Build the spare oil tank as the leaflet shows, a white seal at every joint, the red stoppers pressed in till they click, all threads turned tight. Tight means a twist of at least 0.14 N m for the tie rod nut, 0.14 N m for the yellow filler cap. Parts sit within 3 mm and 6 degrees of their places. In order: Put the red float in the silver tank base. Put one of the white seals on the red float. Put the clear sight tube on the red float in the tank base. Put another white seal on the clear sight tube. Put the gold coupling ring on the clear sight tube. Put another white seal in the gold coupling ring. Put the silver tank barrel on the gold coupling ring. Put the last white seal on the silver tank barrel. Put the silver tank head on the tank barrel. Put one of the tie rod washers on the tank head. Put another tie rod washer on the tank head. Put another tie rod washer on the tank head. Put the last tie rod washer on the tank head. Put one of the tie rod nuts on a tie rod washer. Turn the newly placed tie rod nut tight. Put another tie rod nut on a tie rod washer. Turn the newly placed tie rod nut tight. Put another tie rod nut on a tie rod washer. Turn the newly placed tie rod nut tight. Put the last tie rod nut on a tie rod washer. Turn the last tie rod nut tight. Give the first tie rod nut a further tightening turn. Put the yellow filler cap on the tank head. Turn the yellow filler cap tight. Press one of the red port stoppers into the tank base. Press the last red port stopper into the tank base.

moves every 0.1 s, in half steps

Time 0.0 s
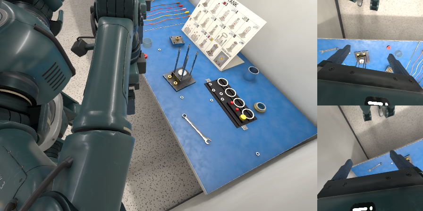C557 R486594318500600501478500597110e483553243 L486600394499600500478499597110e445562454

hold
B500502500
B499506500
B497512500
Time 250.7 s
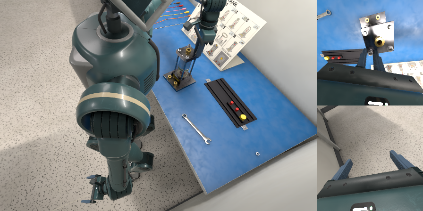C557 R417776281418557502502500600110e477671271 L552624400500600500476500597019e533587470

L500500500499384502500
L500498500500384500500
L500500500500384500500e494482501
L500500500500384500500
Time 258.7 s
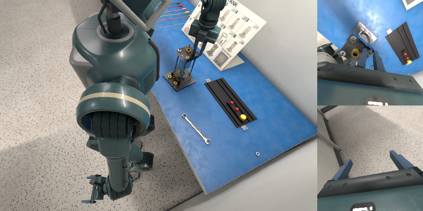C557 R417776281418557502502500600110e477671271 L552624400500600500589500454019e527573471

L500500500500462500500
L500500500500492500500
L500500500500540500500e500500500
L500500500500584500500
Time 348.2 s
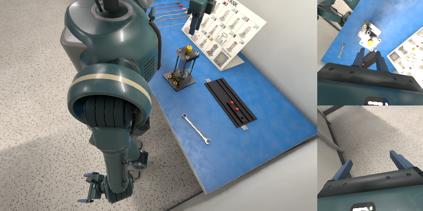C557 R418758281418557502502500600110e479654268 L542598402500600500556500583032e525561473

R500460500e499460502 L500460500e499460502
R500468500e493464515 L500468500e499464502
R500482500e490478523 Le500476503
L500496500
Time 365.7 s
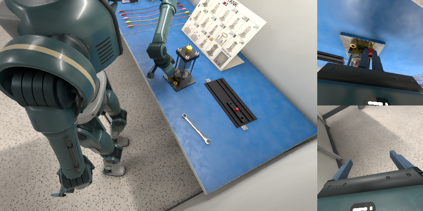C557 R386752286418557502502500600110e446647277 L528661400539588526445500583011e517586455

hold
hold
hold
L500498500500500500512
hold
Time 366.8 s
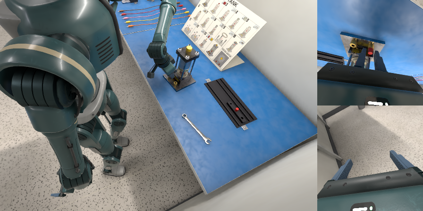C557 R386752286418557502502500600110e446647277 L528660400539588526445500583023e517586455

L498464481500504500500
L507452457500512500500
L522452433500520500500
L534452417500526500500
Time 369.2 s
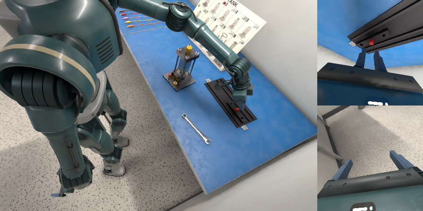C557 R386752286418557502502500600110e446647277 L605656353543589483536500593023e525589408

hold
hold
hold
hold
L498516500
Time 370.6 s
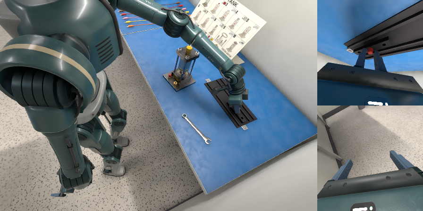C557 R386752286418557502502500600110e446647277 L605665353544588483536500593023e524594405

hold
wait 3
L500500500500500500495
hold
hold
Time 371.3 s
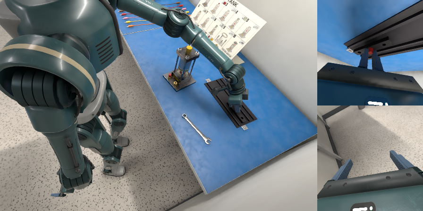C557 R386752286418557502502500600110e446647277 L605665353544588483536500593012e524594405

L500488500
L498476500
L494472501
L485474501500496500500
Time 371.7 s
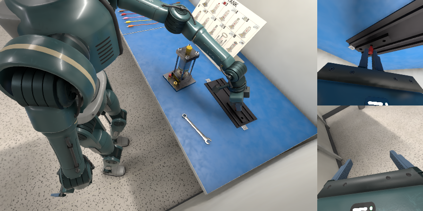C557 R386752286418557502502500600110e446647277 L604660353544588483536500593012e525591408

L461480502500486502500
L434484504500476502500
L411490516500468502500
L400494528500464502500
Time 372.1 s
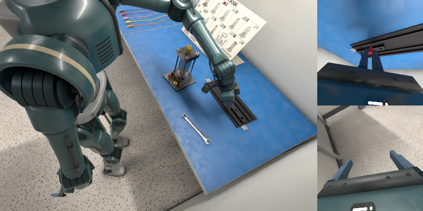C557 R386752286418557502502500600110e446647277 L590656355546588491518500598012e527585418

L398496536500464502500
L399498540500464502500
L401500544502462502500
L402502549502462502500
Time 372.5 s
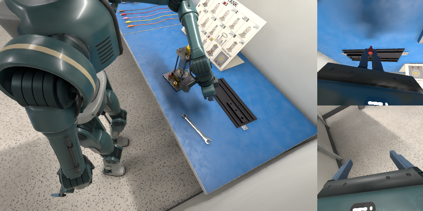C557 R386752286418557502502500600110e446647277 L569655363547588503492500600012e526581429

L405502551500464502500
L404502555500464502500
L405502560502462502500
L409502560502462500500
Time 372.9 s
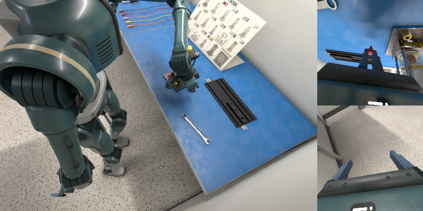C557 R386752286418557502502500600110e446647277 L550655375544588515467501594012e525581437

L412502565502462500500
L420502567502466502500
L439500556500472502500
L459500540500480502500
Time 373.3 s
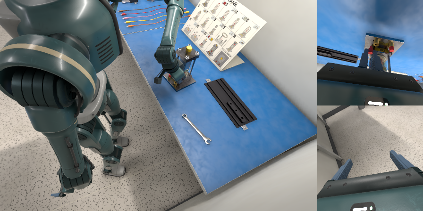C557 R386752286418557502502500600110e446647277 L535655387540588524447501585012e522583444

L479500522
L492500507502496500500
hold
hold
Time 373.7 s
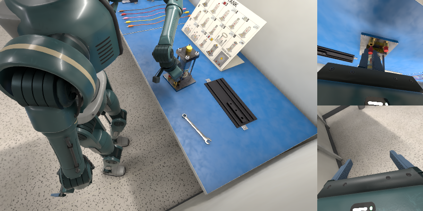C557 R386752286418557502502500600110e446647277 L534655389539588526444500583012e522583445

hold
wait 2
L505508503
L509514506
L507514506
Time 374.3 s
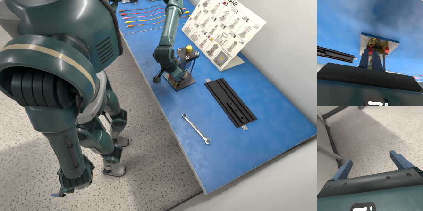C557 R386752286418557502502500600110e446647277 L535656389539588526445500583012e522584446

L502510500
L500510500
L500510500
L500510500
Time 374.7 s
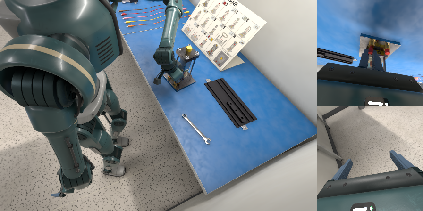C557 R386752286418557502502500600110e446647277 L535658389539588526445500583012e522585446

L500510500
L500508500
hold
hold
hold
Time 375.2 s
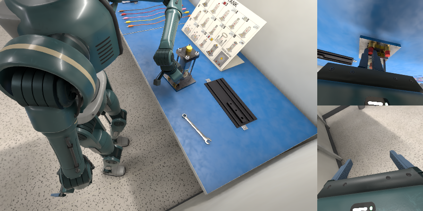C557 R386752286418557502502500600110e446647277 L535660389539588526445500583012e522586445

L502504500
L502508500
L502510500
L503514503
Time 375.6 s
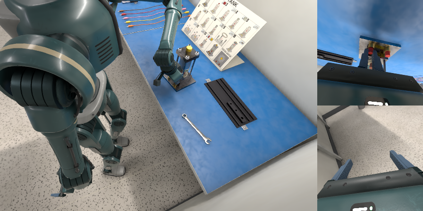C557 R386752286418557502502500600110e446647277 L535660389540588526445500583012e522586445

L503518503
L503522503
L505526503
L507528504
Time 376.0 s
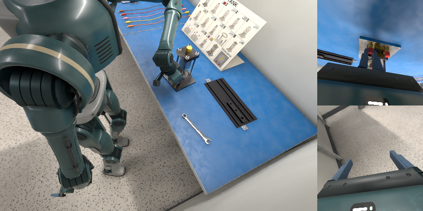C557 R386752286418558502502500600110e446647277 L535660389540588527445500583012e522586445

L507530504
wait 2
L505522503
L503514503
L502506500
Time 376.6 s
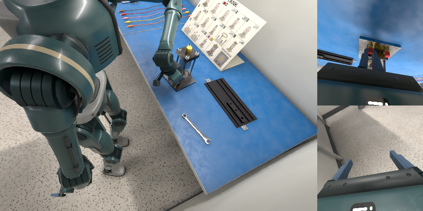C557 R386752286418557502502500600110e446647277 L535660389540588527445500583012e522586445

L500500500
L500498500
hold
hold
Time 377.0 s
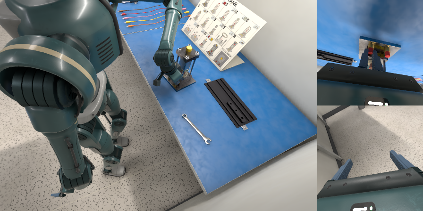C557 R386752286418557502502500600110e446647277 L535660389539588526445500583012e522586445

L500498500500500500512
hold
hold
hold
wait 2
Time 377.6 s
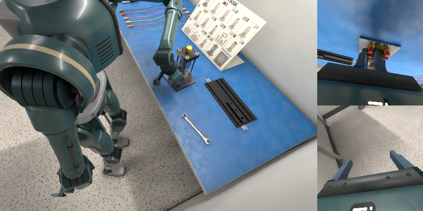C557 R386752286418557502502500600110e446647277 L535660389539588526445500583024e522586445

L493482494500500502526
L484462488
L466444476
L450438467
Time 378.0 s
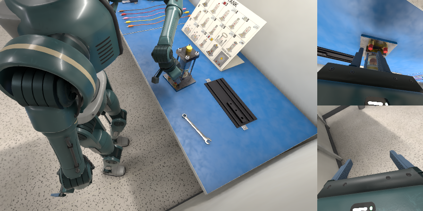C557 R386752286418557502502500600110e446647277 L531653387539589526445500583042e522583444

L439434460e520454443
L435436458e520424425
L444446464e515420430
L458462475e505442446
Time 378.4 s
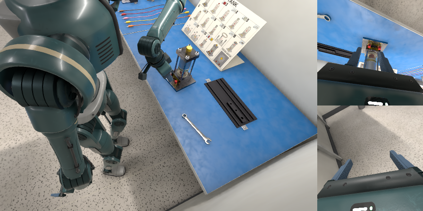C557 R386752286418557502502500600110e446647277 L519640379539588526445500584050e526571431

L478482489e500468469
L491494496500500500500e501488488
hold
hold
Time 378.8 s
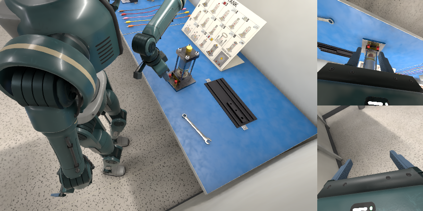C557 R386752286418557502502500600110e446647277 L516637377539588526445500584050e526567427

hold
hold
hold
hold
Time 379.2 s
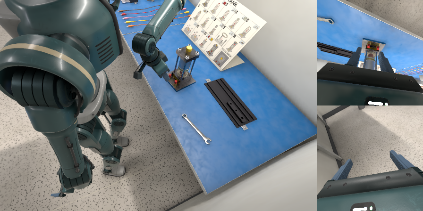C557 R386752286418557502502500600110e446647277 L516637377539588526445500584050e526567427

hold
hold
hold
hold
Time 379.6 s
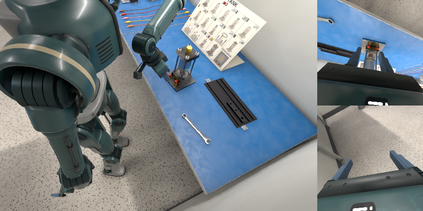C557 R386752286418557502502500600110e446647277 L516637377539588526445500584050e526567427

done
